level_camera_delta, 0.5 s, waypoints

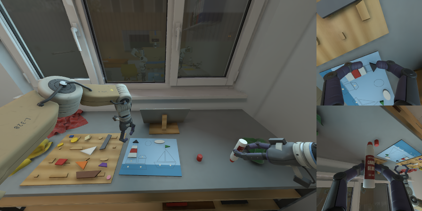R 311 355 254, -34 72 61, -88 -1 -48, 19, tips 0 -17 146, 0 18 146. L -179 503 444, -1 100 0, 36 0 93, 29, tips 0 23 130, 0 -22 131. Base. Head 14 31. Camera 548, 0 52 85, 100 0 0

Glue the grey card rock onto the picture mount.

R500500500500500500485t500521491i500469484 L398496496499597500501t500500500i500500500 B500500500
